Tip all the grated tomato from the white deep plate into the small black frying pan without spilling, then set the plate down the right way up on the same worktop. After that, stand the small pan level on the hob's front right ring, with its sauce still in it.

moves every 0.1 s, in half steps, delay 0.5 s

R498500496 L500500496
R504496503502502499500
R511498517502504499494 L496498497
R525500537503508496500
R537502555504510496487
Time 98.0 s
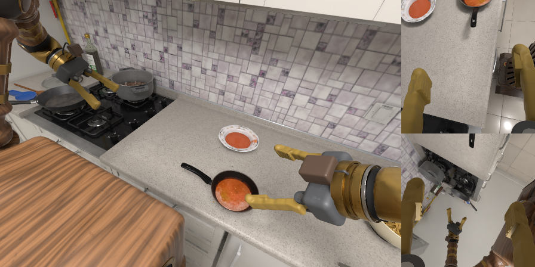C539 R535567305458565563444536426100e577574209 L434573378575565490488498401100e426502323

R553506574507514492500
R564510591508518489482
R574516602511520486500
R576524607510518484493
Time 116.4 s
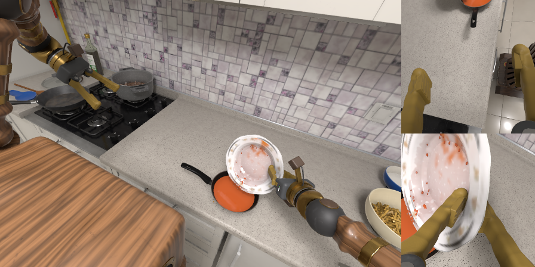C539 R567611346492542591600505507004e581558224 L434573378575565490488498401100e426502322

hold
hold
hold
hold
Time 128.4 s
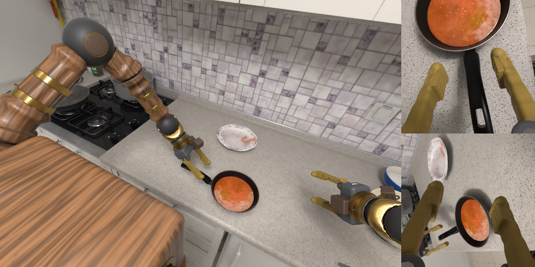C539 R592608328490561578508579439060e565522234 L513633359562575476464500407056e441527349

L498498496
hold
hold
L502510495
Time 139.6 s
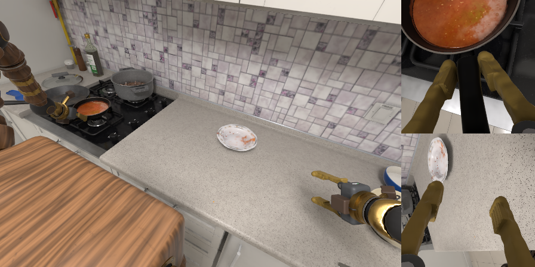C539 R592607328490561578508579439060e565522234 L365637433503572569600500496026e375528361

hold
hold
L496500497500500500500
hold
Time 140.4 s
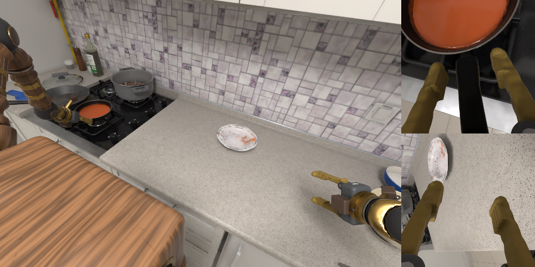C539 R592607328490561578508579439060e565522234 L367641432503573569600500496055e377531364

hold
hold
hold
hold
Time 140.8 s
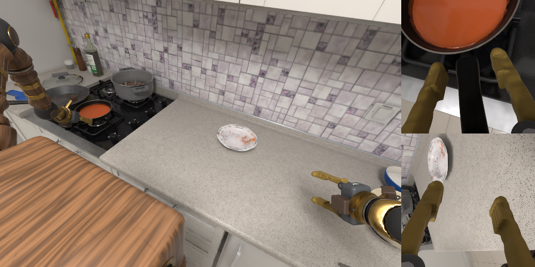C539 R592607328490561578508579439060e565522234 L367641432503573568600500496055e377531364

hold
L497488495
L497474490
L496452484
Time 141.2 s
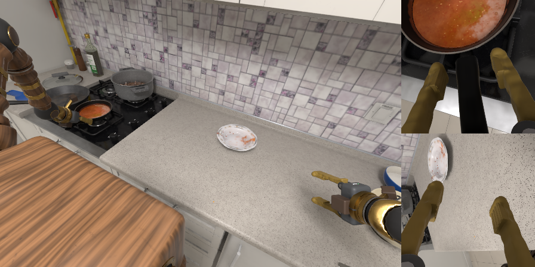C539 R592607328490561578508579439060e565522234 L367641432503573568600500496055e377531364

L495432478500500500504
L495410471e495444451
L495396469500500500512e492436435
L495390467e488436428
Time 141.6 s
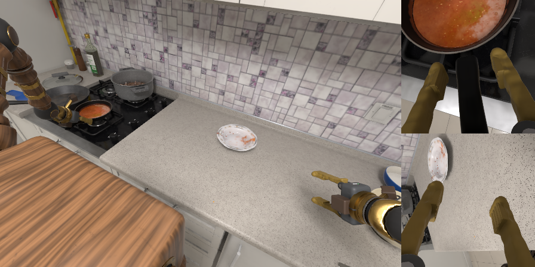C539 R592607328490561578508579439060e565522234 L367639432503573568600500496055e377529363

L495392469501500502503e486444427
L496408475e486460440
L495430482e490476458
L496456488e497492486
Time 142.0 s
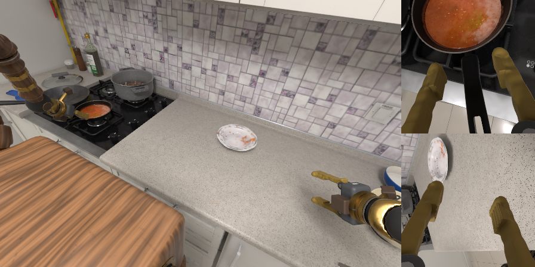C539 R592608328490561578508579439060e565522234 L367629428503573569600499496062e376522357

Le506502508
hold
L496498497
hold
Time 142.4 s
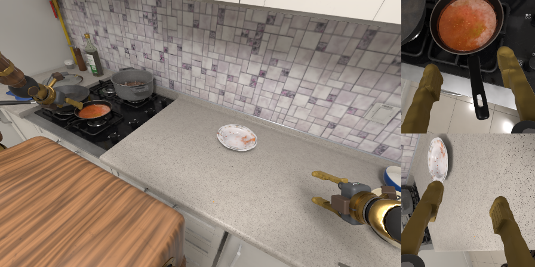C539 R592607328490561578508579439060e565522234 L367611424503572569600500496070e371509338

hold
hold
hold
L496496497
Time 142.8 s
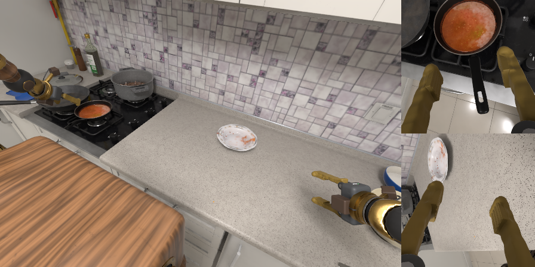C539 R592607328490561578508579439060e565522234 L367608423503573569600500496070e370508335

hold
hold
hold
hold
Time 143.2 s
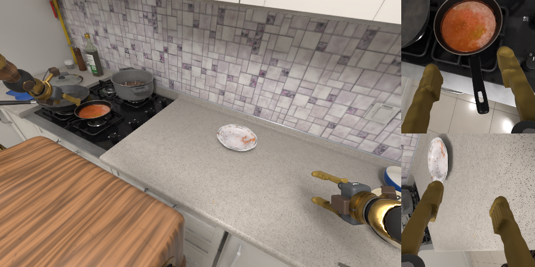C539 R592607328490561578508579439060e565522234 L366608423503573569600500496070e370508335

hold
hold
hold
hold
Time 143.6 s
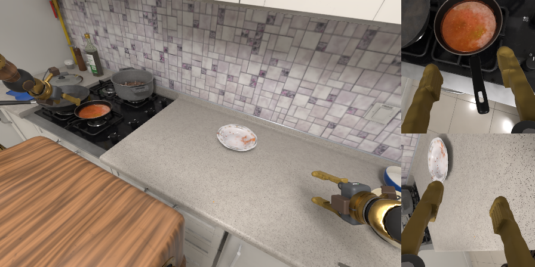C539 R592607328490561578508579439060e565522234 L366608423503573569600500496070e369508335

hold
hold
hold
hold
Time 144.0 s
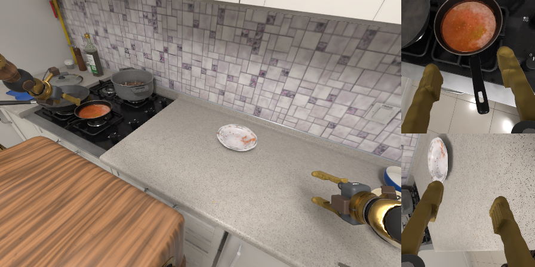C539 R592607328490561578508579439060e565522234 L366608423503573569600500496070e369508335

hold
hold
hold
hold
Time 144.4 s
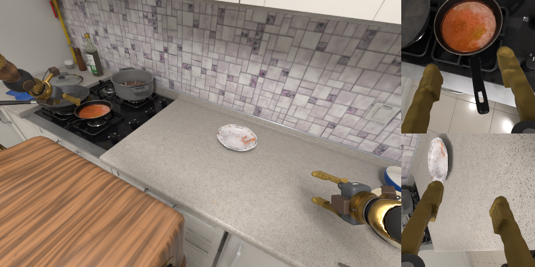C539 R592607328490561578508579439060e565522234 L366608423503573569600500496070e369508335

hold
hold
hold
hold
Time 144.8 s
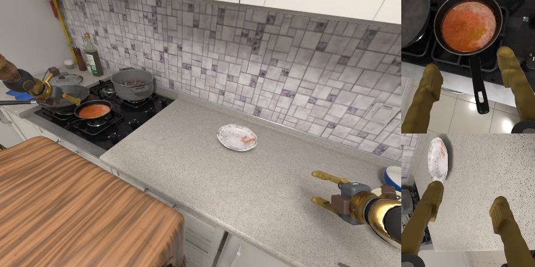C539 R592607328490561578508579439060e565522234 L366608423503573569600500496070e369508335

done
